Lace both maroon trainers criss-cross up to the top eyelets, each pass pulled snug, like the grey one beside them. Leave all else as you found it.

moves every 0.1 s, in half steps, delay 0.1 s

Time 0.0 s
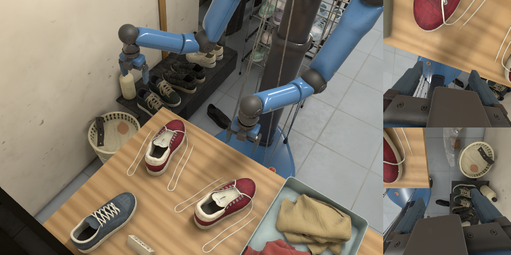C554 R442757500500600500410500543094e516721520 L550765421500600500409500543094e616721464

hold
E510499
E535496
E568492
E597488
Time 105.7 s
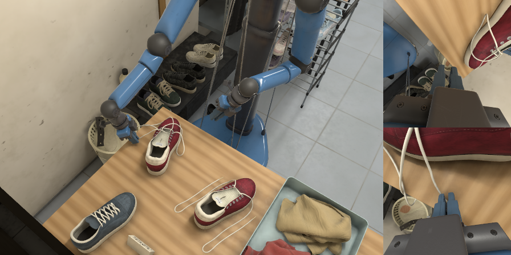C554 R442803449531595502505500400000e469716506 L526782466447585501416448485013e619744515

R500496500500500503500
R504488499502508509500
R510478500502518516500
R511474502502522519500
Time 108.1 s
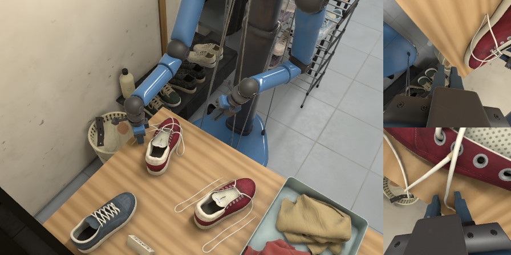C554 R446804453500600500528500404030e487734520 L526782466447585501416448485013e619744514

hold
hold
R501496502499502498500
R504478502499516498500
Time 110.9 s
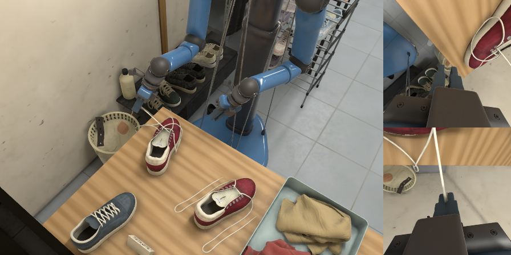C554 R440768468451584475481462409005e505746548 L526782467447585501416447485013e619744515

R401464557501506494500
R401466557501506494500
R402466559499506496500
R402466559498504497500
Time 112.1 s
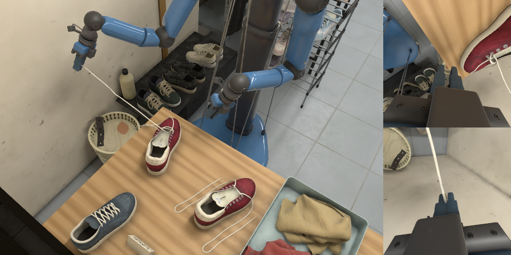C554 R377747505455586476470460414005e468734544 L517775464464593498413465464013e600747500

R468498517 L410474483475522466500
R483500510 L423490488471554474500
R498498507500502500500 L443502491474572479500
R512504516500506497500 L454510492477580482500
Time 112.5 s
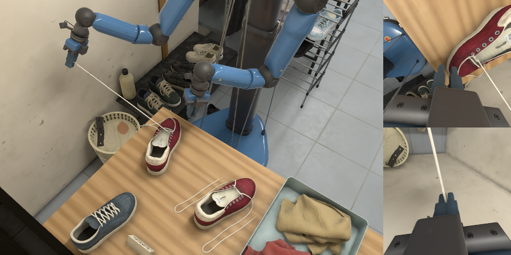C554 R371747508455586475470459414005e465733545 L499771461484598486402482488013e577743493

R523512530499508496500 L457512492478580481500
R534524552498514494500 L457512493480580480500
R543536570498520491500 L457512493480580480500
R550542583498522491500 L455512494480582477500
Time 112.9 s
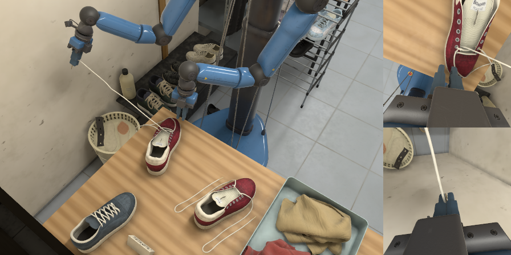C554 R376750515456587477463459417005e470736548 L490774459488597480409498542013e570741492

R552540586498522491500 L456512495480580477500
R549536578498522491500 L458512494482580476500
R542532566498520491500 L460512493482580473500
R531524547500514493500 L457512493482580473500
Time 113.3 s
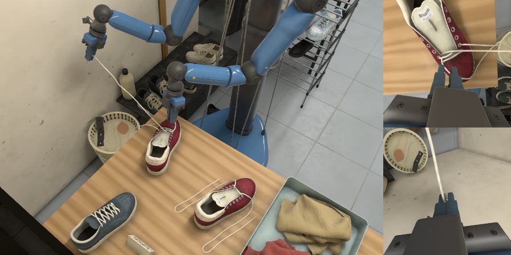C554 R388759534459590484445461426005e484742556 L479777458491595471459523588013e560736492

R517516530501508494500 L458512494482576473500
R506508515500504497500 L462510493484570475500
L468508494488560477500
L478506497491542482500
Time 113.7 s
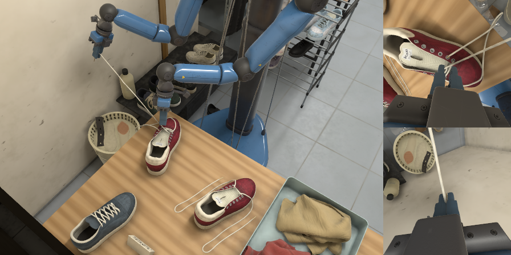C554 R391762540461591486440463429005e486743557 L471779456492593465510536593013e554733492

R502498499 L487504500494526489500
L494500499
hold
L500500500500500500500
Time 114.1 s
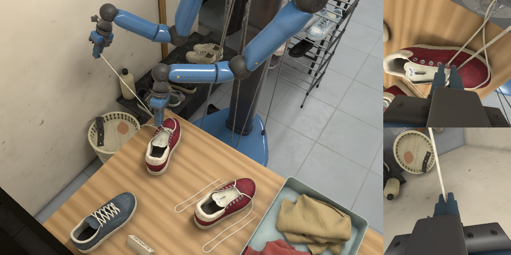C554 R391762540461591486440463429005e486743557 L468780456492592462534538586013e551731492

hold
hold
L498500501509510508500
L495502504518522517500
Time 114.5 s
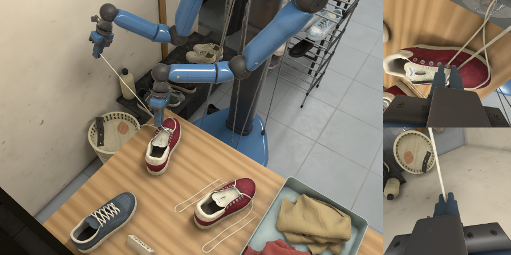C554 R391762540461591486440463429005e486743557 L468780456492592462534538586013e551731492

L495506504522530523500
L495506504524534529500
L497504502522532536500
L496504501517528540500
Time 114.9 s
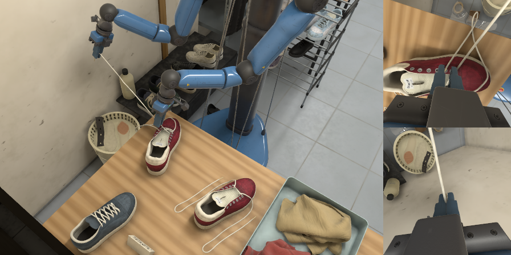C554 R391762540461591486440463429005e486743557 L467782457471594481546531583013e560736489

L496502501512522536500
L496502501508514527500
L494510499504508515500
L492516499
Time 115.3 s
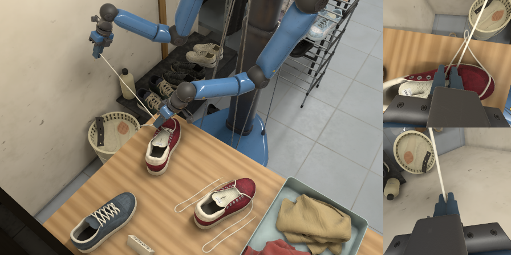C554 R391762540461591486440463429005e486743557 L466783457445583497551536578013e572741488

L492514499
L493508500
L497506500
L500504500500500500487
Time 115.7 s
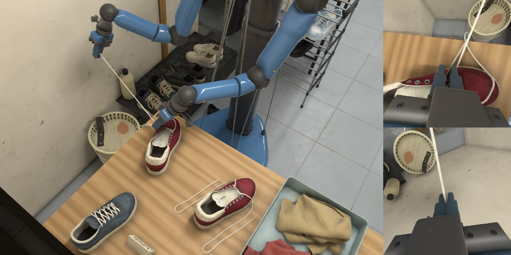C554 R391762540461591486440463429005e486743557 L464785456444583498552537577013e571740488

hold
hold
hold
hold
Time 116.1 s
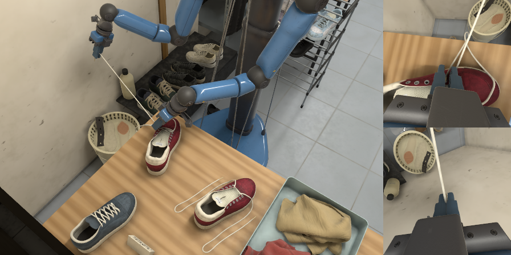C554 R391762540461591486440463429005e486743557 L464785456444583498552537577013e571740488

hold
L500500500501498502500
L500498497504492509500
L500496497505484516500
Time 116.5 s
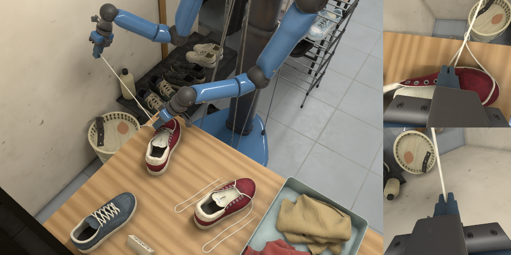C554 R391762540461591486440463429005e486743557 L464785456444583498551537578002e571740488

L500496497507480520500
L500496497507482520500
L502498496504488512500
L503502498501496504500
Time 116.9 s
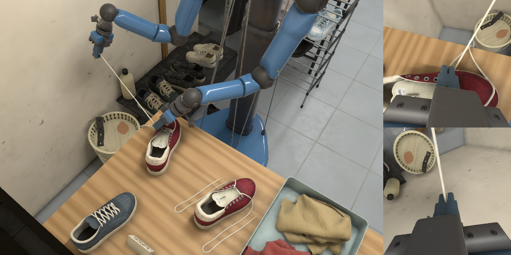C554 R391762540461591486440463429005e486743557 L464785456433574494534538586002e577743491

L505504496
L505506496500500497500
L502506496495494486500
L500508497489490476510
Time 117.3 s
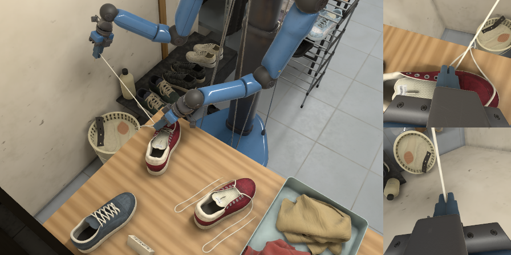C554 R391762540461591486440463429005e486743557 L464785455432573494533538586002e578743491

L500506497492492479500
hold
hold
hold
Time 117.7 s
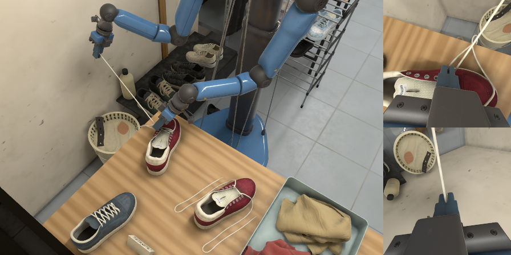C554 R391762540461591486440463429005e486743557 L464785455442580487533538586011e573742490

hold
L503502500
L505488506499498496500
L506474511496498488500
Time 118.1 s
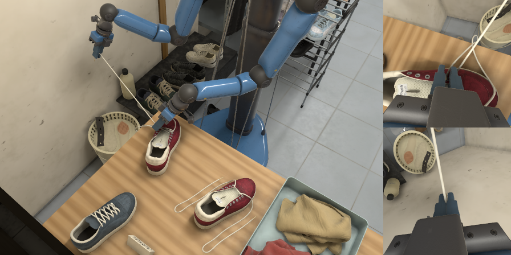C554 R391762540461591486440463430005e486743557 L464785455442580487533538586012e573742490

L508476507490492467500
L510486500483484448500
L512492499479480446500
L510494497479478453500
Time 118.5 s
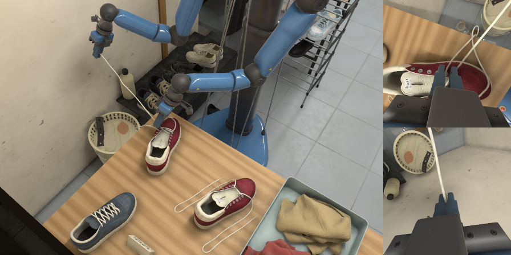C554 R391762540461591486440463429005e486743557 L466781456467591475536537586012e560736491

L508496497482482466500
L506496498487488480500
hold
hold
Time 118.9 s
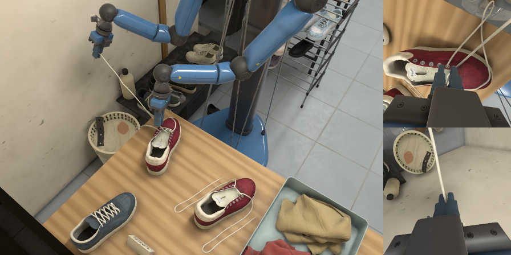C554 R391762540461591486440463429005e486743557 L468780456491592462535539586012e551731492

hold
hold
hold
hold
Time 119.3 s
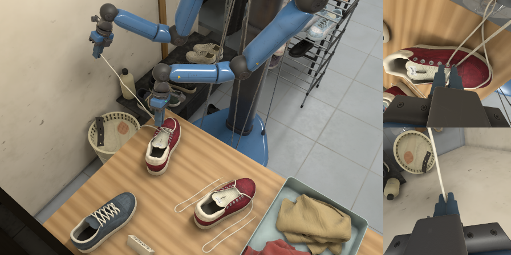C554 R391762540461591486440463429005e486743557 L468780456491592462534539586012e552731492

hold
hold
L501500502499500498500
hold
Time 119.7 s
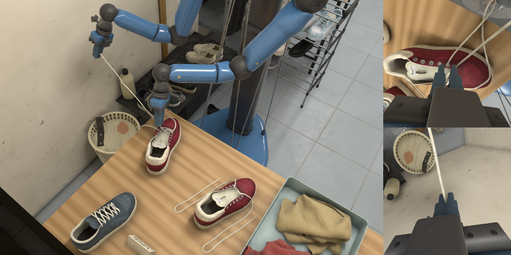C554 R391762540461591486440463429005e486743557 L468780456492592462535539586012e551731492

L502500496500500500503
L508502484500498500500
L516506471500496497500
L520508460500494497500
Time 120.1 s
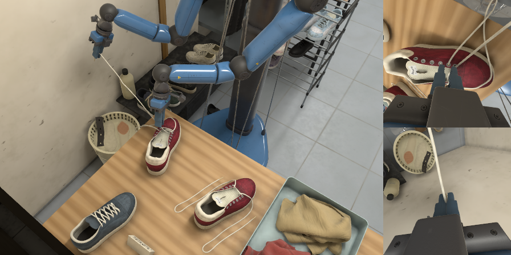C554 R391762540461591486440463429005e486743557 L469781453493592461534539586012e552731491

L520510457499494498497
L511516472499496498500
L502518489
L499516508
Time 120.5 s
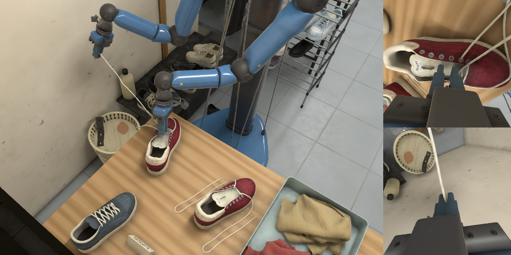C554 R391762540461591486440463429005e486743557 L472784446496592461532538587010e552731488

L503514520
L507510522
L506508518
L504512509
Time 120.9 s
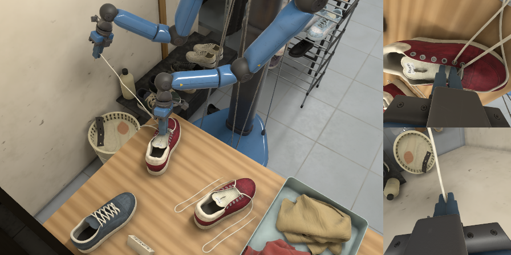C554 R391762540461591486440463429005e486743557 L473787449496592461532538587010e553732490

L500514500
L496510498
L496506501
hold
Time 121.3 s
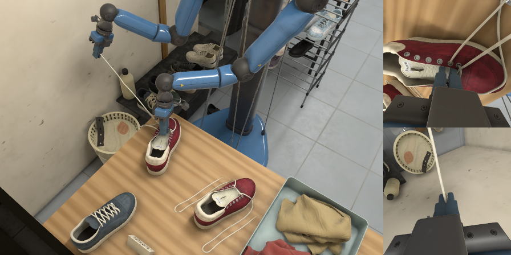C554 R391762540461591486440463429005e486743557 L473789450496592461532539587009e553732490

hold
L498504501500500500491
hold
hold
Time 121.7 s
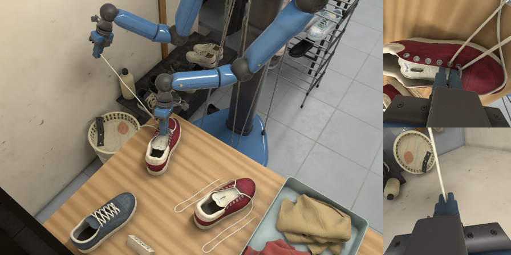C554 R391762540461591486440463429005e486743557 L473789450496592461532539587009e553732490

hold
hold
hold
L500500500
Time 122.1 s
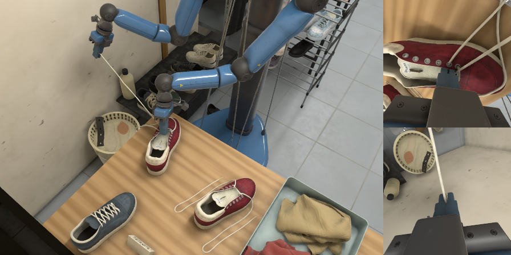C554 R391762540461591486440463429005e486743557 L473789450496592461532539587002e553732490

hold
hold
hold
hold
hold
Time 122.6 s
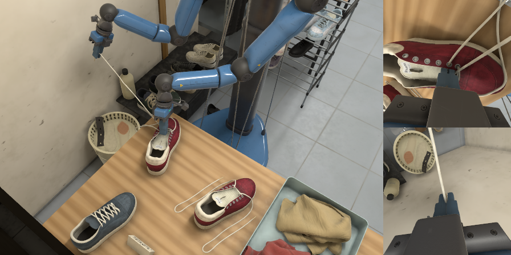C554 R391762540461591486440463429005e486743557 L473789450496592461532539587002e553732490

L502502496
L504504495
L505506494
L507506492499498498500
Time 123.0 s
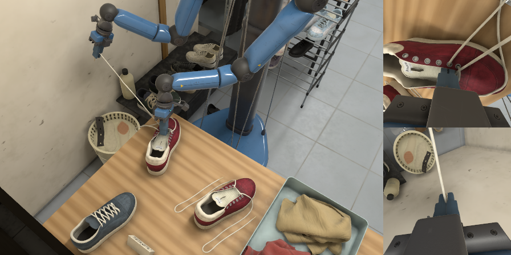C554 R391762540461591486440463430005e486743557 L473790450495592461532538587002e554732490

L508504494496494488500
L508498497492490476500
L506492501488488471500
L504492502488488471500
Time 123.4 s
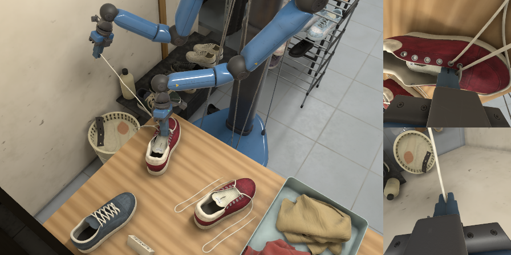C554 R391762540461591486440463429005e486743557 L475790449508590457532538587002e549729490

L504492502491488472500
L507492502492488473500
L507494500492490479500
L507494500492494486500
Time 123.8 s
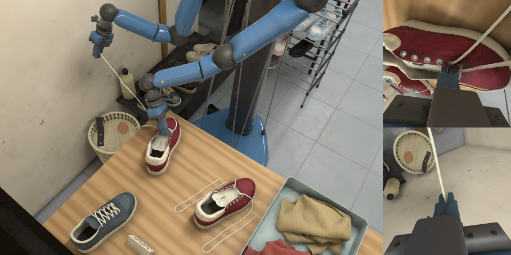C554 R391762540461591486440463429005e486743557 L475788449530582452532539587002e534716490

L510488497493502488500
L514482492495510484500
L519476488496508485500
L526474488497500490500
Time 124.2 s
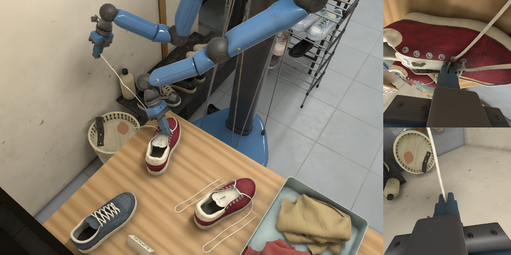C554 R391762540461591486440463429005e486743557 L478785448538576447538539584002e527707490

L536482485
L541488484
L539498486
L532502489500500500511
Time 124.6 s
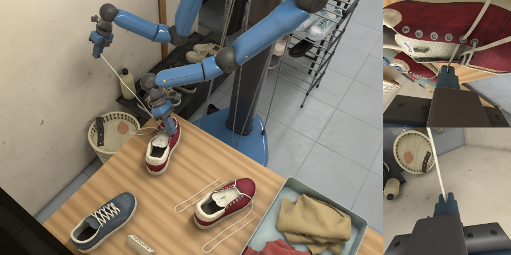C554 R391762540461591486440463429005e486743557 L485782445540575447539538584002e537719490

L518502494
hold
hold
hold
